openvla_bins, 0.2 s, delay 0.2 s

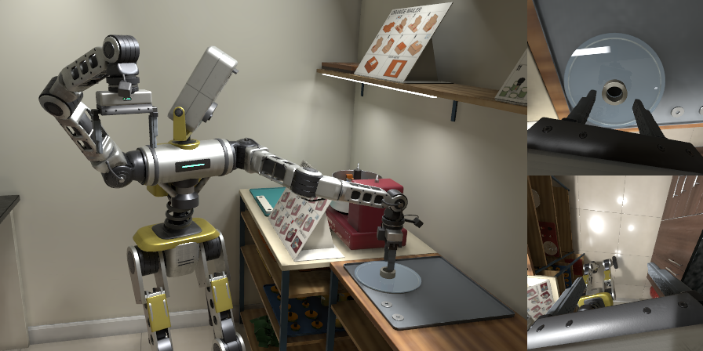R -309 -69 1067, -2 96 27, -86 13 -50, 110. L 409 280 1539, -2 96 27, -10 27 -96, 65. Base. Camera 749, 2 -96 -27

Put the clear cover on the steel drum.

128 128 128 128 128 128 255 128 135 130 128 128 128 150 128 128 128
